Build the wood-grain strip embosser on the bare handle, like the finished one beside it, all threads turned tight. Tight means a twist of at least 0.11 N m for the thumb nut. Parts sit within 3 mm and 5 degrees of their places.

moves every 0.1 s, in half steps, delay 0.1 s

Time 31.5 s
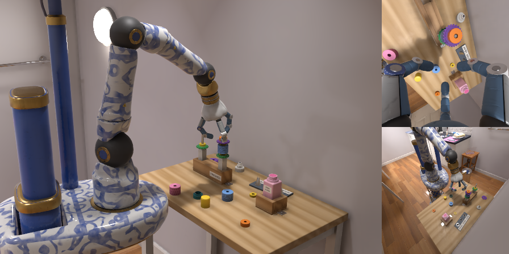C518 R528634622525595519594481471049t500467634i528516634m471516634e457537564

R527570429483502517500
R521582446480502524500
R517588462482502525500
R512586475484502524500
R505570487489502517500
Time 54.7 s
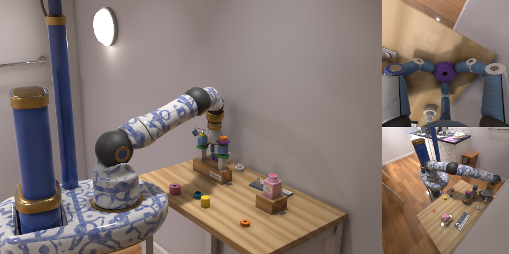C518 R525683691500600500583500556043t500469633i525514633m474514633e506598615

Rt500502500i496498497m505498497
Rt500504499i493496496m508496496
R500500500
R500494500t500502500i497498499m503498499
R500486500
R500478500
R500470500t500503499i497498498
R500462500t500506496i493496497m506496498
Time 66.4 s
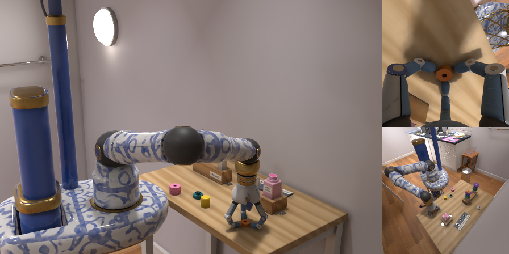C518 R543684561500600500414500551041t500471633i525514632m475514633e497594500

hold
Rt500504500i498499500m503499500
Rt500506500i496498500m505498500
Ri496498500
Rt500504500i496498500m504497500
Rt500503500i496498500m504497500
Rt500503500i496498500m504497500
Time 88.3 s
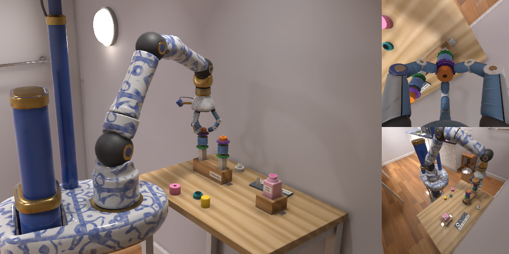C518 R513641666501600500545500589037t500473633i523513632m476513632e470551602

R498500499500392500500
R498500499500392500500
R498500499500392500500
R498500499500390500500
R500500500500390500500
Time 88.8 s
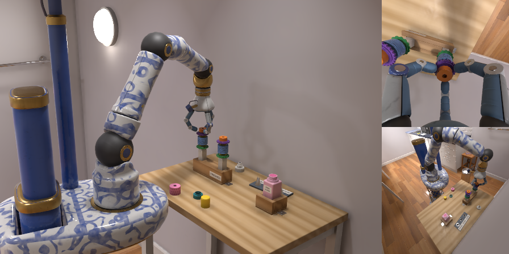C518 R512641666500600500449500586037t500473633i523513632m476513632e474551599

R501498498500392500500
R501498498500392500500e512502492
R498500499500392500500
R498500499500392500500
R501500498500392500500
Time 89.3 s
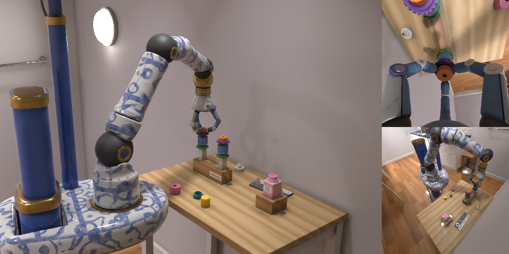C518 R512641666500600500400500501037t500473633i523513632m476513632e479552597

R501498498500392500500
R500498500500394500500
R500500500502406501500
R501500498502426501500
R500498500501458498500e517504489
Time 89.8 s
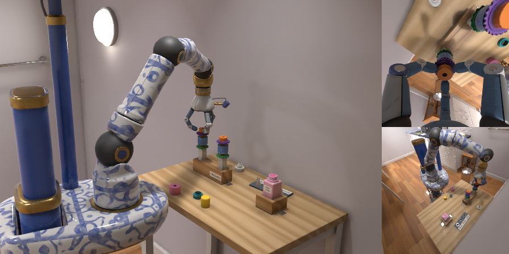C518 R512641666499600500442499419037t500473633i523513632m476513632e484553594

R500500500501486498500
R500500500500498500500
hold
R500500500
Rt500503500i498499501m502499501
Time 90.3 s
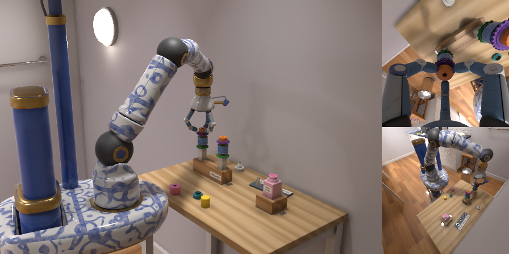C518 R512641666500600500459500409037t500473633i523513632m476513632e487554592

R500500500500504500500t500505500i496498501m504498501
R500498500500508500500t500505500i496498500m504498500
R500498500500510500500t500504500i495498500m505498500
R500500500500510500500t500503500i495498500m505498500
R500500500500512500500t500498500i498499500m505498500
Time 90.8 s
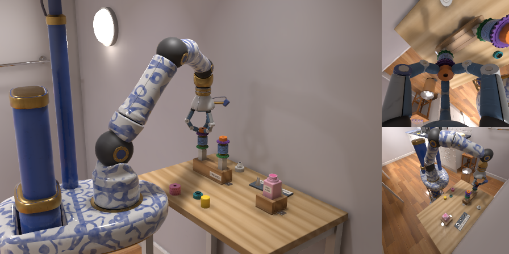C518 R512641666500600500453500412027t500479633i519511633m481511633e486554593

R500500500500514500500t500500498i497499498m502499498
R500500500500522500500t500504497i493496495m506496495
R500500500500532500500t500508496i489494493m509494493
R500500500500546500500t500508496i488494493m511494493
R500498500500562500500t500505498i492497496m507496496
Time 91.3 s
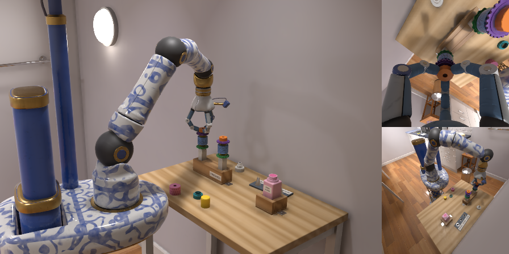C518 R512641666500600500435500424024t500479632i518509632m483509632e485553593

R498498499500582500500
R498498499500596500500t500506497i491496495m508495495
R500500500500604500500t500507496i490495494m509495494
R499500502499604502500i489494493m510494493
R499500502499604502500t500507496
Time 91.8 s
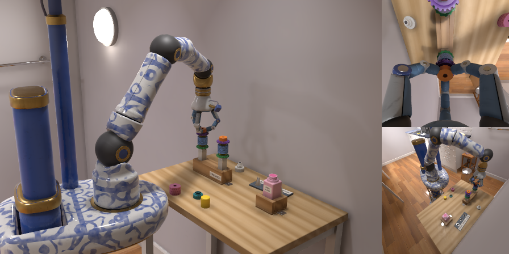C518 R512641666500600500400500496024t500479632i517510632m483509632e481552595

R500500500500604500500
R500500500500604500500
R500500500500606500500
R502500501500606500500
R502500501500604500500
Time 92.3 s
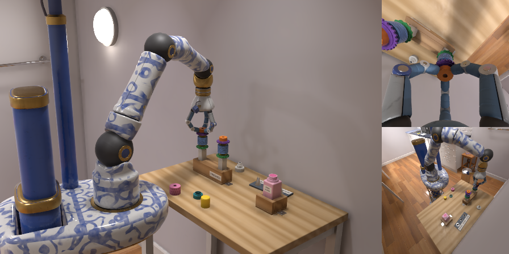C518 R512641666500600500441500581024t500479632i517510632m483509632e477551598

R500500500500604500500
R500500500500604500500
R500500500499606502500
R502500501499606502500
R502500501500604500500
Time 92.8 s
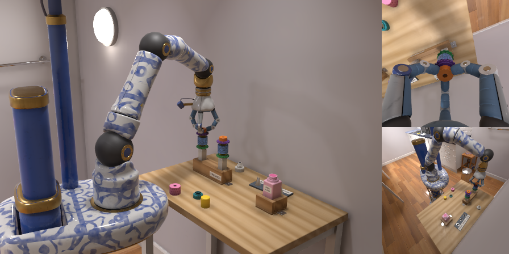C518 R513641666500600500534500594024t500479632i517510632m483509632e472551601

R501500498500604500500
R501500498500604500500
R501500498500604500500
R501500498500604500500
R501500498500606500500
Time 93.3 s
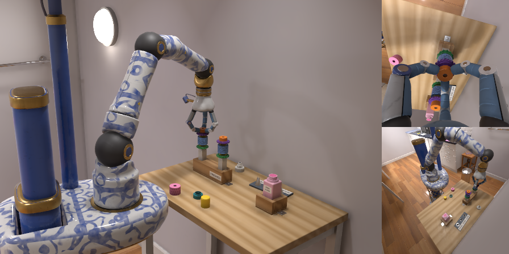C518 R513641666500600500597500526024t500479632i517509632m483509632e469551604

R500500500500606500500e477504515
R501500498500604500500
R501500498498604499500
R501500498498604499500
R498502499500604500500
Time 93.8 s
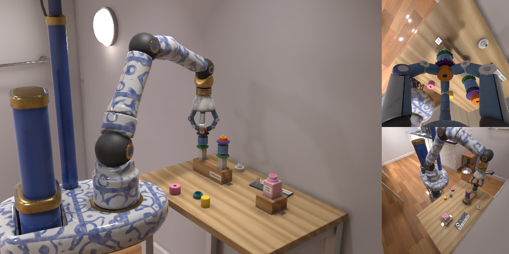C518 R513641666500600500575500434024t500479632i517509632m483509632e464552607

R498502499500604500500
R499500497500604500500
R500502500500604500500
R500502500500606500500
R500502500498604499500
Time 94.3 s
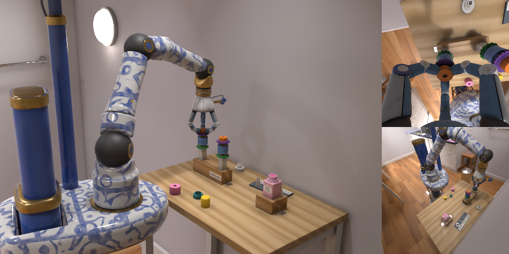C518 R513641666500600500488500401024t500479632i517509632m483509632e459553610

R498502499498590499500
R498502499500570500500e480510518
R500502500500540500500
R500502500500514500500i490493493
hold
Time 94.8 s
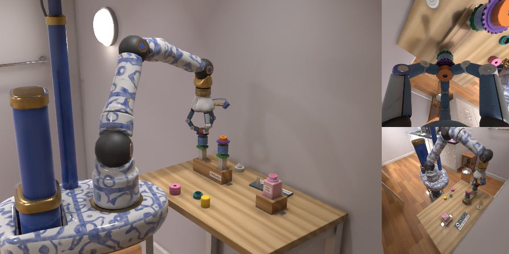C518 R512641666500600500432500427024t500479632i517509632m483509632e454555614

hold
Rm510494494
R501500498499502502500t500503498i495497497m505497497
R501500498499504502500t500499500i499500500m501500500e493504508
R500502500500500500500i501501500m499501500
R500502500498490499500t500499500i501501500m499501500
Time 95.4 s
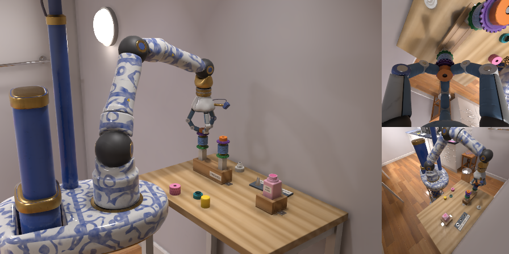C518 R512641666499600500430500428026t500478632i518509632m482509632e454555615

R501500498500466500500t500498500i502501500m498501500
R500500500500440500500t500497500i503502500m497502500
R500500500500416500500t500495500i504503500m495503500
R502500501500400500500t500497500m496503500
R503498499502392501500t500499501
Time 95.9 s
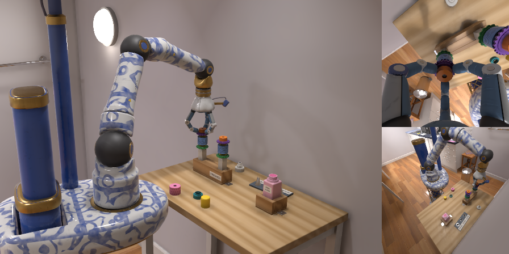C518 R512642666500600499474499404035t500474632i522512632m478512632e456554613

R500498500502390501500
R500500500500392500500
R502498501500392500500
R502498501500392500500
R500500500500392500500
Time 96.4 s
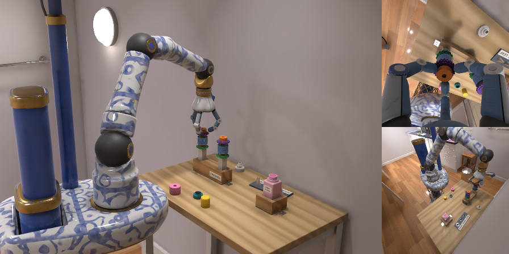C518 R513641666500600499568500427038t500473633i523513632m476513632e461552609

R499500502502390501500
R500498500502390501500
R500498500500392500500
R499500502500392500500
R499500502500392500500
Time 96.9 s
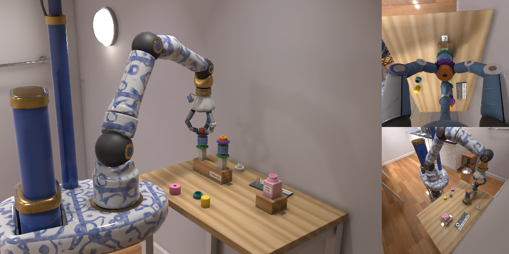C518 R513641666500600500598500519038t500473633i523513632m476513632e466551605

R500500500500392500500
R500498500500392500500e512500492
R500498500500392500500
R497500501500392500500
R497500501500392500500
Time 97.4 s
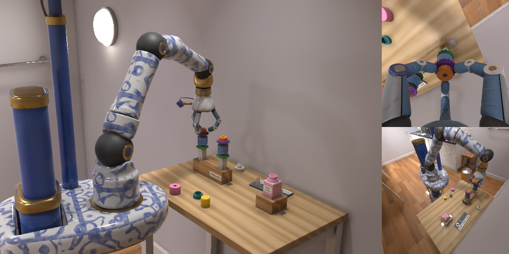C518 R513641666500600500536500593038t500473633i523513632m476513632e470551603

R500500500500392500500
R500498500500390500500
R498498499500392500500
R498500499500392500500
R498500499500392500500
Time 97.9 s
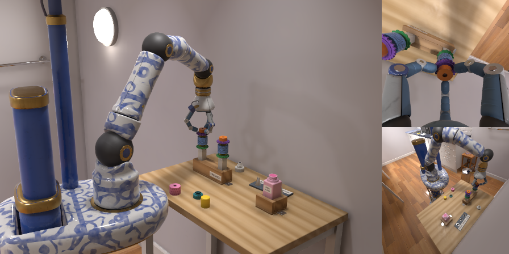C518 R512641666500600500440500580038t500473633i523513632m476513632e475551599

R499500497500392500500
R499500497500392500500
R500500500500392500500e514502492
R500500500500392500500
R501498498500390500500
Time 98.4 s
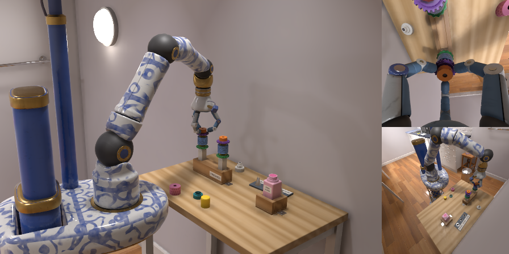C518 R512641666500600500400500491038t500473633i523513632m476513632e479552597

R501498498502392501500
R501500498502396501500
R501500498500408500500
R500500500500426500500
R500498500501458498500e516506491
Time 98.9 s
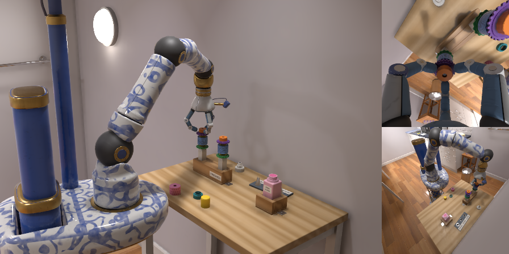C518 R512641666499600500448499415038t500473633i523513632m476513632e485553594

hold
R500500500500498500500
hold
Rt500504500i498499501m502499501
R501500498500504500500t500506500i496498501m504498501
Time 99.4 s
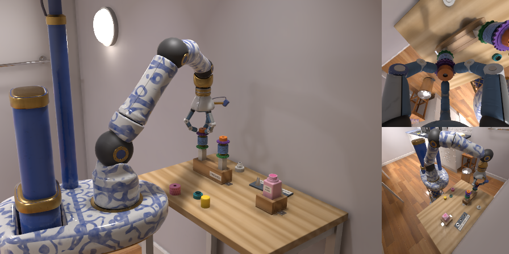C518 R512641666500600500459500409037t500474633i523513632m476513632e487554593

R498500499500508500500i496498500
R498500499500510500500t500504500i495497500m505498500
R500500500500510500500t500497500i495497500m505497500
R500500500500512500500i500500499m505497500
R500500500500514500500t500501499i497499498m503499498
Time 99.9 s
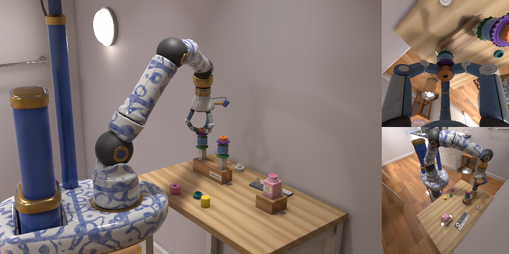C518 R512641666500600500452500412027t500477633i519510634m481510633e486554593

R500500500500522500500t500506497i493496495m506497495
R500500500500532500500
R500498500500546500500t500505497i492496495m506496495
R498498499500562500500t500505497i492496495m506496496
R498498499500582500500
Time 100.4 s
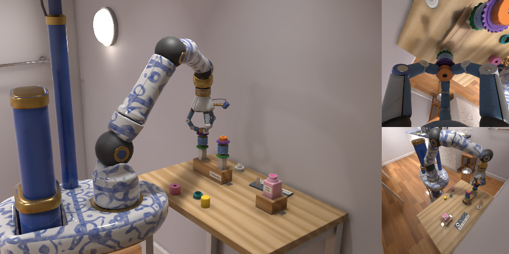C518 R512642666500600500427500431024t500478632i518510632m484510632e485553594

R500498500500596500500t500506497i491496495m507495496
R500498500500604500500t500507497i490495494m508495495
R499498502500604500500t500508496i488494493m510494494
R499498502500604500500
R500500500500606500500
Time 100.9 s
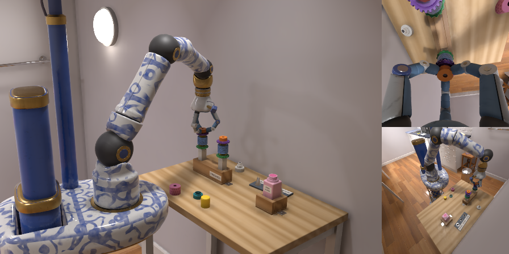C518 R512642666500600500401500515024t500479632i517510632m484510632e480552596

R500500500499606502500
R500500500499604502500
R502500501500604500500
R502500501500606500500
R500500500500604500500
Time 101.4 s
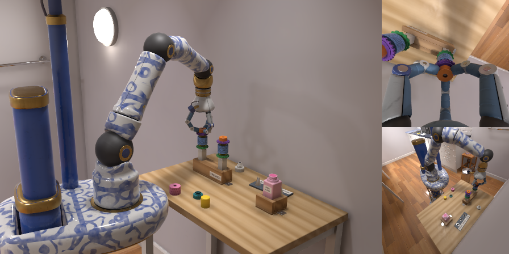C518 R512642666500600500457500591024t500479632i517510632m484510632e476551599

R500500500500604500500
R500500500500604500500
R501500498500606500500
R501500498500604500500
R500500500500604500500
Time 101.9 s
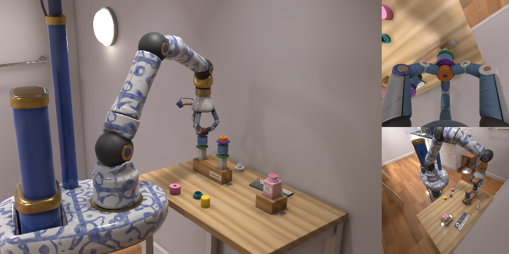C518 R513642666500600500551500586024t500479632i517510632m484510632e472551602

R500500500500604500500
R501500498500604500500
R501500498500604500500e480502514
R501500498500604500500i488495493m509494495
R500500500500606500500
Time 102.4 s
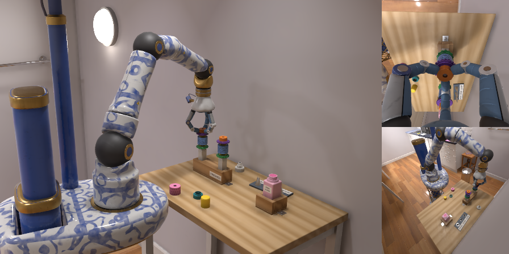C518 R513642666500600500600500506024t500479632i517510632m484510632e467551605

R501500498500606500500
R501500498500604500500
R498500499500604500500
R498500499500604500500
R498500499500604500500
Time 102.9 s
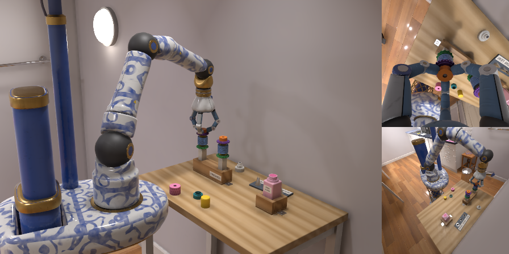C518 R513642666500600500561500421024t500479632i517510632m483510632e463552608

R499500497500606500500
R501502498500604500500
R500502500500604500500t500506497i489497494m507495496
R500500500500604500500t500505497i490498495m505495497
R500500500500590500500t500506497i488498494m506493496e478510517
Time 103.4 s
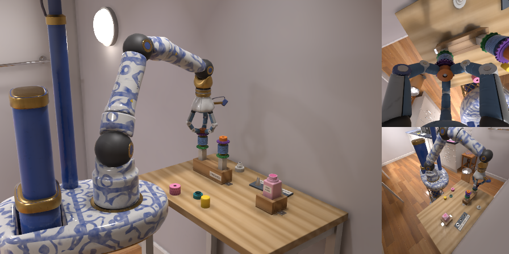C518 R512642666500600500469500405024t500479632i519508632m485512632e458553611

R499502497500572500500t500507496i485500493m505489495
R498502499500542500500t500508495i485502493m506486493e483510515
Ri487501494m504485494
R500502500498504499500m503484494
hold
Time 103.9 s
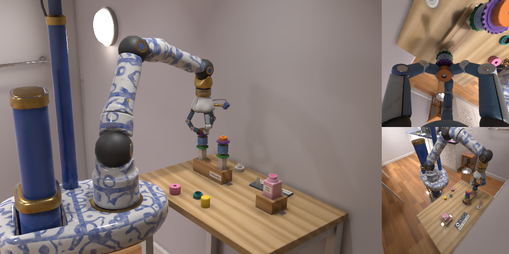C518 R512642666500600500432500426024t500478632i517507631m487515632e454555614

Ri488502494m502483494
Rt500507497i492499496m503489496
R499500502500504500500t500502499i497500499m501496499
R500500500500508500500t500499500i501500500m499500500
R500500500500510500500t500498500m498501500
R500498500500508500500t500498500i501501500m497501500e487504510
